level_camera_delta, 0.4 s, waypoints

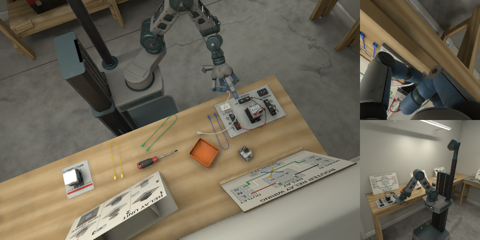R 160 1119 603, 25 73 -64, 94 -1 35, 0, tips 0 -7 133, -23 0 98, 0 13 131, -126 0 136. Base. Camera 1996, -7 92 38, 100 7 0

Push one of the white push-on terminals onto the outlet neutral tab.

R491539528481498494499t500501498i500500500m500498499r499500499 B500500500
